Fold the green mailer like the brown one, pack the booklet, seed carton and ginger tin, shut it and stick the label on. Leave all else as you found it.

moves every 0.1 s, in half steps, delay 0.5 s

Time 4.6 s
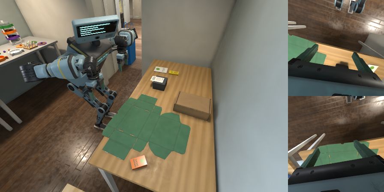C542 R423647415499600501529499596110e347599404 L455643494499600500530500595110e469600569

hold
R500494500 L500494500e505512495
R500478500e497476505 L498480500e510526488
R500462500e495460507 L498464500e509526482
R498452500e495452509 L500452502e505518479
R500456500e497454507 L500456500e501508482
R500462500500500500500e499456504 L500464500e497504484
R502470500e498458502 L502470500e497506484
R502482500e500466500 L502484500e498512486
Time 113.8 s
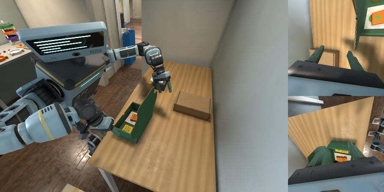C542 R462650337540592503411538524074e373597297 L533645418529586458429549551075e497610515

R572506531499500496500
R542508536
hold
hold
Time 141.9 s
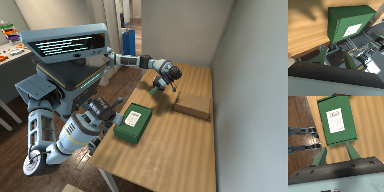C542 R463651362515592538592502460060e399638303 L509654426426564478468438428050e501630496

hold
hold
hold
hold
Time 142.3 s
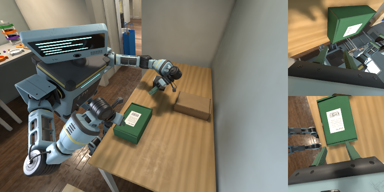C542 R464651362515592538592502460060e400638303 L509654425426564478468438428050e501630496

hold
hold
hold
hold
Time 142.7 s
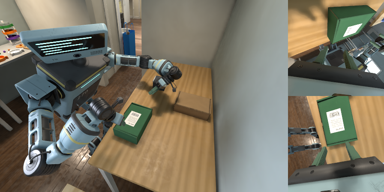C542 R464651362515592538592502460060e400638303 L509654425426564478468438428050e501630496

hold
hold
hold
hold
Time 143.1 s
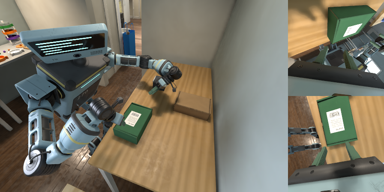C542 R464651362515592538592502460060e400638303 L509654425426564478468438428050e501630496

done
